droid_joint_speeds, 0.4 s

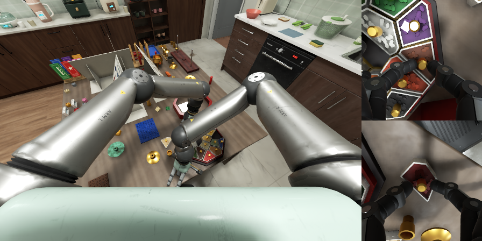R joints 83 5 -119 120 -66 -19 51, 279 -12 45, -3 1 -100, -87 49 3, 23, tips 0 -21 145, 23 98 133, 0 19 146, -23 103 129. L joints 87 -14 -123 56 -70 23 38, 503 -49 59, -19 11 -98, 55 84 -2, 13, tips 0 17 145, 23 -78 145, 0 -14 147, -23 -80 145. Torso joints 787. Base. Head 0 56. Camera 127 -1 722, 56 0 -83, 0 -100 0

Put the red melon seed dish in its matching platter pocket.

[0.00, 0.00, 0.00, 0.00, 0.00, 0.00, 0.00, 0.91, 0.000, 0.011, 0.000, 0.000, 0.000, 0.000, 0.000, -0.011, 0.000, 0.000, 0.000, 0.000, 0.27, 0.43, 0.24, 0.63, -0.11, -0.13, 0.11, 0.71, 0.000, 0.022, 0.000, 0.000, -0.048, -0.030, 0.000, -0.025, 0.000, 0.000, -0.051, -0.034, -0.001, 0.000, 0.000, 0.000, 0.00, 0.00]
